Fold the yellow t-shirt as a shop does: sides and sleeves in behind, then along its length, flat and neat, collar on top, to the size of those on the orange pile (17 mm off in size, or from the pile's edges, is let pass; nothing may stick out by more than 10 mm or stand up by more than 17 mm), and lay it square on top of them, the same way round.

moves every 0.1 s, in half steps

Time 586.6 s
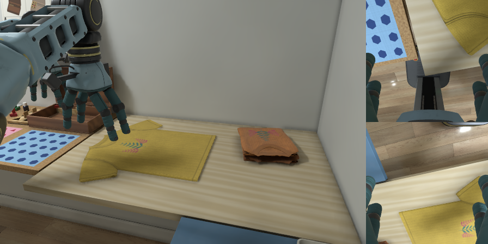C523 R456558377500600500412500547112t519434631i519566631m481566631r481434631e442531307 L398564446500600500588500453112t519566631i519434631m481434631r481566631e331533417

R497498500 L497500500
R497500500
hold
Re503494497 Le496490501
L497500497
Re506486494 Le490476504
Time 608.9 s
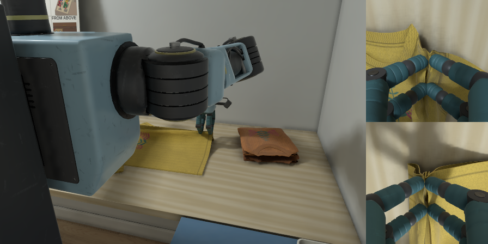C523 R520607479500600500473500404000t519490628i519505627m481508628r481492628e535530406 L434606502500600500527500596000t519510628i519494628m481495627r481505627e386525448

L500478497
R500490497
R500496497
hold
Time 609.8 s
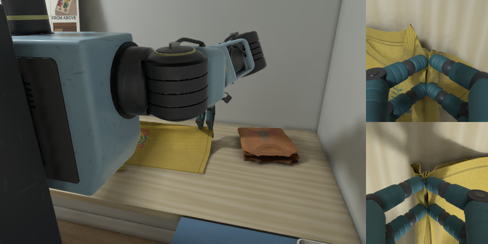C523 R520602479501600501474501404000t519490628i519505627m481508628r481492628e536527405 L434602502500600501527499596000t519510628i519494628m481495627r481505627e385522447

R500462497504500499500 L499460499504500499500
R500458497506500500500 L500458497504500499500
R500454497504500499500 L500454497506500497500
R500448497507500499500 L499450499507500499500
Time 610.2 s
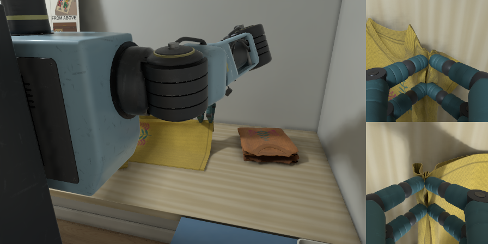C523 R520595479501600504473504404000t519490628i519505627m481508628r481492628e538523404 L434595502502600504527496596000t519510628i519494628m481495627r481505627e382518447

R500444497507500499500 L499444499507500499500
R500438497507500499500 L499438499507500499500
R501436499507500499500 L499436499507500499500
R501430501509500497500 L499430501509498497500
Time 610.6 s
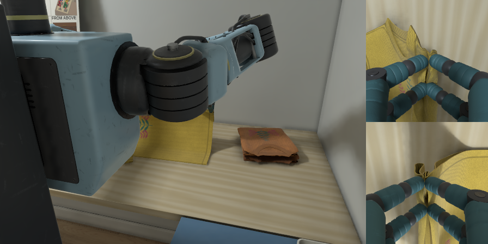C523 R520584479502600508473509404000t519490628i519505627m481508628r481492628e540518401 L433584503502600508527491596000t519510628i519494628m481495627r481505627e379513445

R501426501510500496500 L499426501509500497500
R501420501513500496500 L500420503513500496500e489460486
R501418504516500496500e504460484 L501418504516500496500
R504416513518500496500t500524486e500460486 L504416513520500495500
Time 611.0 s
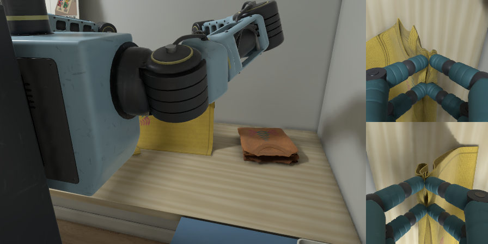C523 R521571480505599516474517405000t519490628i519505627m481508628r481492628e542512398 L434571504505599516526483595000t519510628i519494628m481495627r481505627e376506443

R507416524523500495500 L505416523523500495500
R510416535524500493500 L508416534524500493500
R511418543524500493500 L511418543524500493500
R514422545524500493500 L514420545526500495500
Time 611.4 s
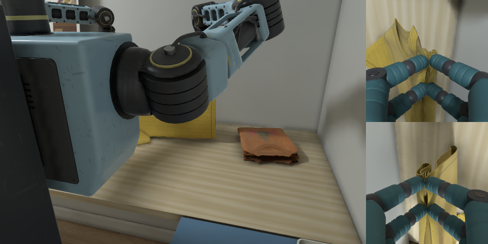C523 R523556487509595529475531408000t519490628i519505627m481507628r481492629e541506397 L436556511509595529525469592000t519510628i519494627m481495627r481505627e375501441

R514424545526500495500 L512426547526500495500
R512430544524500493500 L512430544524500493500
R512434544524500493500 L511436543523500495500
R511440543521500493500 L511440543520500495500
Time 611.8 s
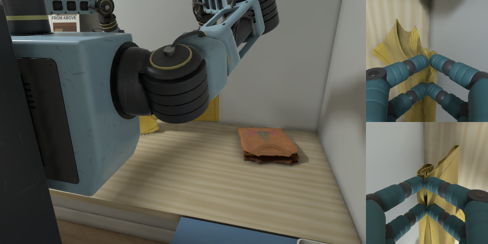C523 R525544495512590542476544413000t519490628i519505627m481507628r481492629e538503397 L438544519512590542524456587000t519510628i519494627m481495627r481505627e378498440

R511446540520500495500 L511446540518500496500
R512452538518500496500 L511452540518498496500
R510458535516500496500 L511456537518500496500
R510462533516500496500 L510462533516500496500
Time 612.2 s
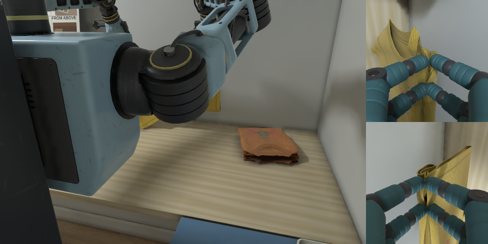C523 R527537502514586550477552418000t519490628i519505627m481507628r481492629e535502399 L440537526514585550523448582000t519510628i519494627m481495627r481505627e382498440

R508466531514500497500 L508466528513500496500
R508470528513500496500 L507472527511500497500
R507474524511500497500 L507474527511500497500
R507476521510500496500 L507476524511500497500
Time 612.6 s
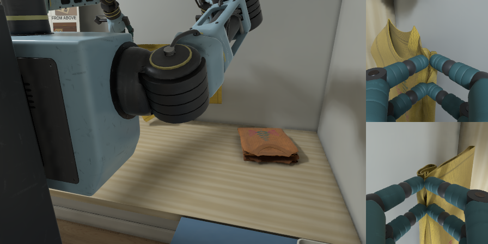C523 R529531508516581557479559422000t519490628i519505627m481507628r481492629e531502402 L442531532516581556522442578000t519510628i519494627m481495627r481505627e386498441

R505478520509500497500 L505478520510500499500
R504486513507500499500 L503484511507500499500
R501492504
hold
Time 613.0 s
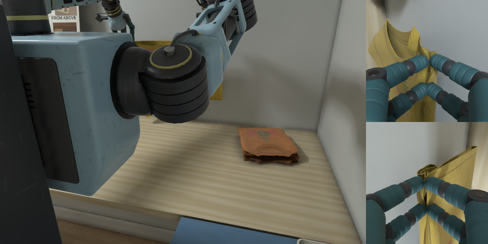C523 R529529511516579559479561424000t519490628i519505627m481507628r481492629e529502403 L442529535517579559521439576000t519510628i519494627m481495627r481505627e388499441

hold
hold
hold
hold
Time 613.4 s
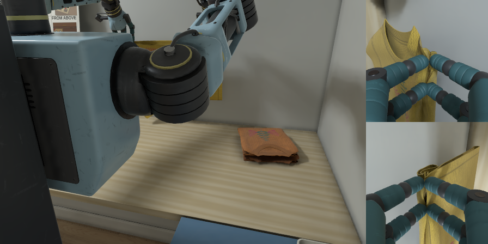C523 R530529511516579559479562424000t519490628i519505627m481507628r481492629e529502403 L442529535517579559521439576000t519510628i519494627m481495627r481505627e388499441

hold
hold
hold
hold
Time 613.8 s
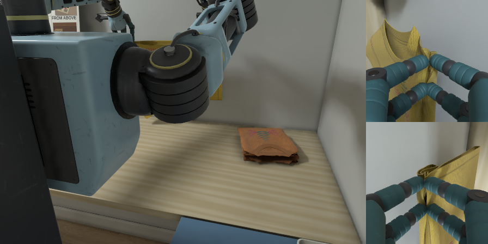C523 R530529511516579559479562424000t519490628i519505627m481507628r481492629e529502403 L442529535517579559521439576000t519510628i519494627m481495627r481505627e388499441

hold
hold
hold
hold
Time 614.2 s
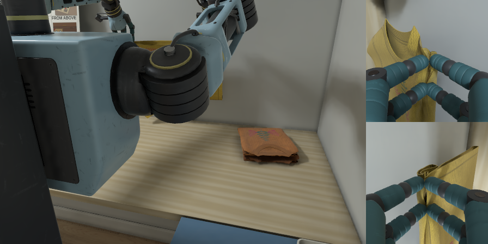C523 R530529511516579559479562424000t519490628i519505627m481507628r481492629e529502403 L442529535517579559521439576000t519510628i519494627m481495627r481505627e388499441

hold
hold
hold
hold
hold
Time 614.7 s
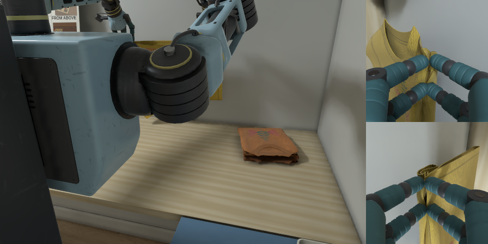C523 R530529511516579559479562424000t519490628i519505627m481507628r481492629e529502403 L442529535517579559521439576000t519510628i519494627m481495627r481505627e388499441

R500510494 L500510494
R497522491 L499522493
R497532489 L497532489
R497534486 L496532484
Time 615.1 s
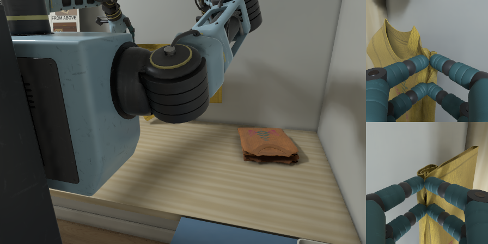C523 R529533510516579559479562424000t519490628i519505627m481507628r481492629e531503402 L442533534517579559521439576000t519510628i519494627m481495627r481505627e386499441

R496530482 L496530482
R495528477 L492528477
R492526469 L492526469
R490526462497500500500 L489524463
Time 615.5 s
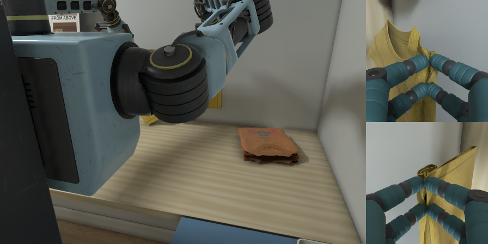C523 R529537507517579560479562424000t519490628i519505627m481507628r481492629e536503399 L441537531517579559521438576000t519510628i519494627m481495627r481505627e381499441

R488526453 L489526455497500500500e468488490
R486526449 L488528450
R485530448 L485530448
R486534446496500501500e527494473 L484534446497500500500
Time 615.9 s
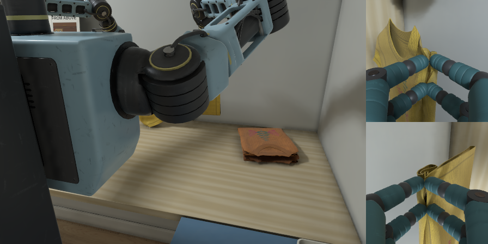C523 R526543498517579559479561424000t519490628i519505627m481507628r481492629e542502394 L439543522517579559521439576000t519510628i519494627m481495627r481505627e374496438

R485540445 L484540446496500501500
R485544445 L485544445
R485548442 L485550442496500501500e462516495
R485554439496500501500 L485550439e459520495
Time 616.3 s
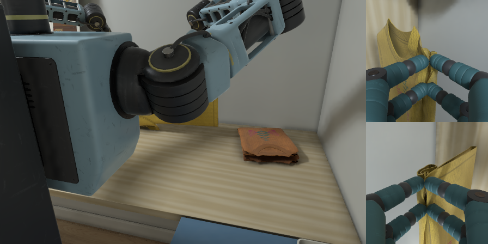C523 R523551489516580558479560423000t519490628i519505627m481507628r481492629e547502388 L436551513516580557521440578000t519510628i519494627m481495627r481505627e367496436

R482556436 L482554436
R481558435496500501500 L481558435496500501500
R482562433 L481562435e463528497
R482564433496500501500 L482564433496500501500e465534498
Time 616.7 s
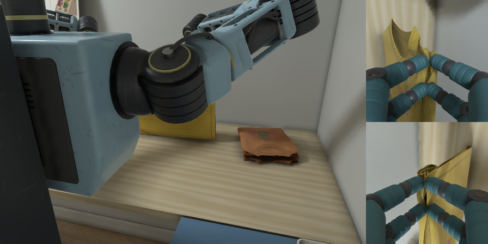C523 R520561478516581557479559422000t519490628i519505627m481507628r481492629e552504384 L433561502516581556521442578000t519510628i519494627m481495627r481505627e359500435

R482566433 L481566432
R481566432496500501500i500468475 L482566431496500501500e467536498
R481566429 L481568429e467540498
R481568429496500501500 L481568429496500501500
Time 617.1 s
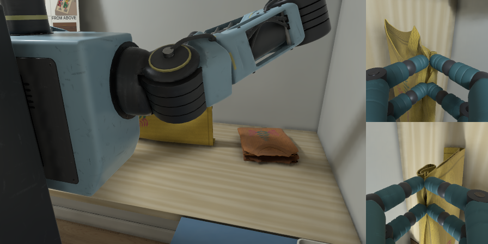C523 R517572468516582555478557421000t519490628i519505627m481507628r481492629e556507380 L430572492515582555522443579000t519510628i519494627m481495627r481505627e353506434

R481568429 L482568431
R481566432496500501500e510518493 L481566432496500501500e475544497
R482566433496500501500 L482564433496500501500e479546498
R482564436494500500500e511530497 L482564436496500501500
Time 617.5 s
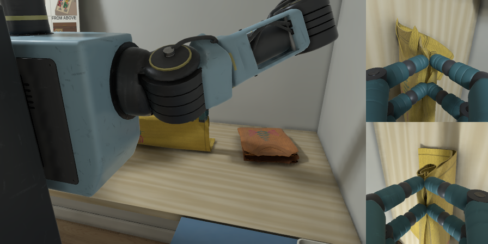C523 R514585455515583554478556420000t519490628i519505627m481507628r481492629e558510378 L426585479515583553522445580000t519510628i519494627m481495627r481505627e348513434

R484562438494500500500e516544496 L482564439496500501500
R485562442496500501500 L484562440496500501500e483546497
R486558443496500501500 L486558443496500501500e487544498
R486556446496500501500 L486554446496500501500
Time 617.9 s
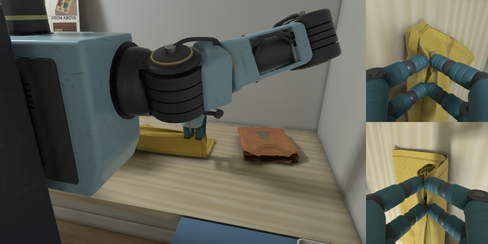C523 R511596445515585551478553418000t519490628i519505627m481507628r481492629e560517377 L424596469514585551522447582000t519510628i519494627m481495627r481505627e345520433

R485550448496500501500e509532497 L486550449
R488548450496500501500e509542494 L485546450496500501500
R488542453e510538493 L486542455
R488538456497500500500 L488538456e489536494
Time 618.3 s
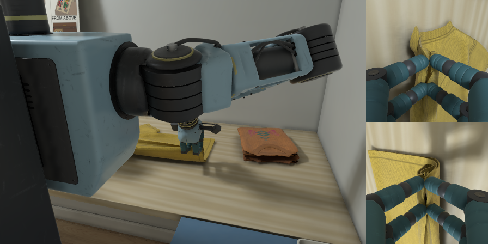C523 R509603438514586550477552417000t519490628i519505627m481507628r481492629e562523377 L421603462514586550523448583000t519510628i519494627m481495627r481505627e344525433

R488532459497500500500 L489534460497500500500
R489530460 L489532460
R490526465 L489528463497500500500
R492524466499500501500 L490524465
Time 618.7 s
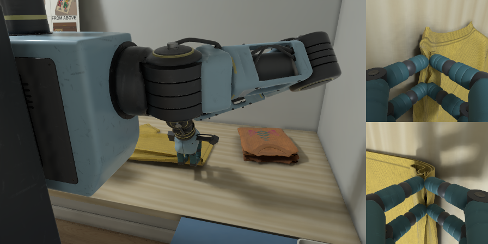C523 R507609431514586549477551417000t519490628i519505627m481507628r481492629e562527377 L420609455514586549523450583000t519510628i519494627m481495627r481505627e342530432

R493522467 L492520466
R492520469e504522493 L492518469
R492516469e503526492 L492516469e492522491
R492514472e504528490 L492514472e493522490
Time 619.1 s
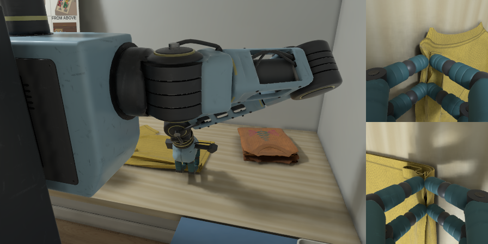C523 R505613425513587548477550417000t519490628i519505627m481507628r481492629e562531376 L418612449514587548523450583000t519510628i519494627m481495627r481505627e342533431

R495510477 L495510480
L497504489
hold
hold
hold
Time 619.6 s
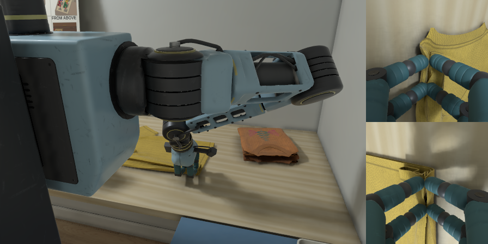C523 R505614423513587548477550417000t519490628i519505627m481507628r481492629e563533375 L418613447514587548523450584000t519510628i519494627m481495627r481505627e341535430

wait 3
Rt500523486i500468476m500466474r500535473 Lm500530477
Rt500517491i500476484m500474483r500527482 Lt500483491i500524484m500522485r500477485
Rt500504499i500495498m500493497r500508496 Lt500496499i500506498m500504498r500496498
Rt500495502i500510503m500508502r500493502 Lt500506502i500491503m500490503r500510503
Rt500493503i500513504m500510503r500490503 Lt500507503i500488504m500488504r500512504
Rt500493503i500513504m500511503 Lt499508502i500487503r500510503
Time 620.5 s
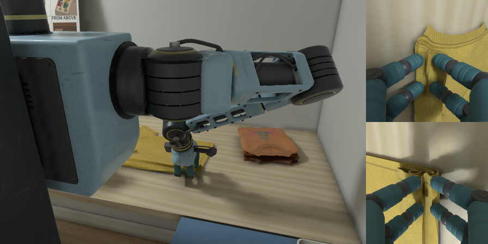C523 R505614423513587548477550417009t519486630i519511629m481512630r481488630e563533375 L418613447514587548523450584010t519514630i519488630m481489629r481511629e341535430

Rt500494501i500508502m500508502r500492502 Lm500492502r500508502
Rt500497500r500496500 Lt500503500i500496500
R500498500t500497500i500503500m500504500r500496500 L499498499t500503500i500497500m500496500r500505500
R500496500t500498500 Lm500497500
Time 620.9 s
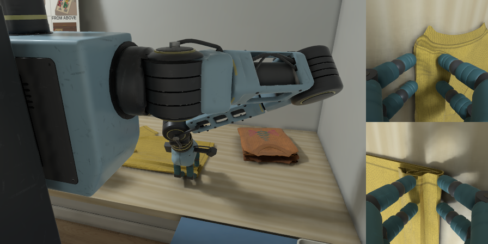C523 R505614423513587548477550416024t519480631i519520631m481520631r481480631e563533375 L417613448514587548523450584024t518520631i519480631m481480631r481520631e341535430

Rt500497500i500504500m500504500r500496500 L499496499t500503500i500497500m500496500r500504500
R500496497 L500496497
R500496497 Li500498500
R500496497 L500496497t500501500
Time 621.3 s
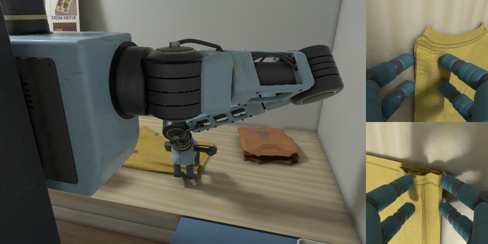C523 R505613423513587548477550416029t519477631i519523631m481523631r481477631e563533374 L417613447514587548523450584029t518523631i519477631m481477631r481522631e341535430

R500494497 L500494500
R499490499497500500500 L500488500496500501500
R500482500493500501500 L500482500491500503500
R501474501486500503500 L500474503487500504500
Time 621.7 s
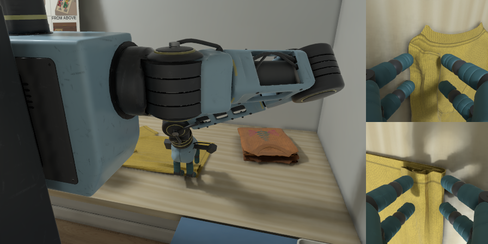C523 R505612423513587547477549416030t519477631i519523631m481523631r481477631e563532374 L417611447513588546523452585030t518523631i519477631m481477631r481522631e340534430

R501468504482500504500 L501468504483500505500
R501462507477500505500 L501464507480500505500
R501462510479500507500 L503462509479500504500
R501472507486500506500 L503472506484500504500
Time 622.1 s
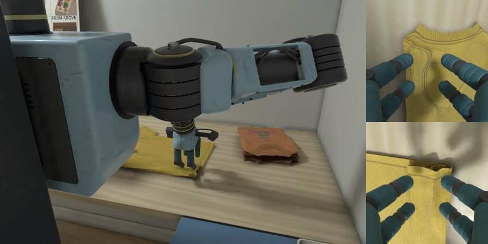C523 R505605425510593535475536410030t519477631i519523631m481523631r481477631e563527373 L418605449510593535525464590030t518523631i519477631m481477631r481523631e340530429

hold
hold
hold
R499498499
B501500500
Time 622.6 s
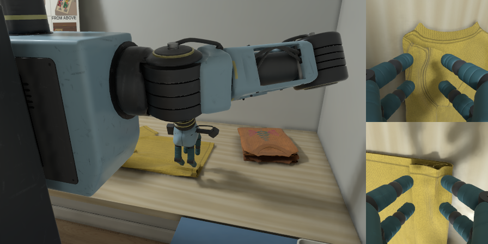C523 R505604425509594533475534410030t519477631i519523631m481523631r481477631e563526373 L418604449509594533525466591030t518523631i519477631m481477631r481523631e340528430

B508498500
B521495500
B533491499
B536491499
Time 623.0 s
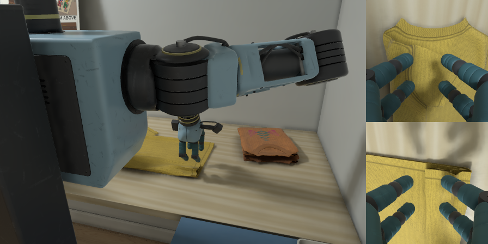C523 R510604433510594534475535410030t519477631i519523631m481523631r481477631e567526380 L422604457509594533525465590030t518523631i519477631m481477631r481523631e344528436

B529492500
B515496500
hold
R494492486501500499500
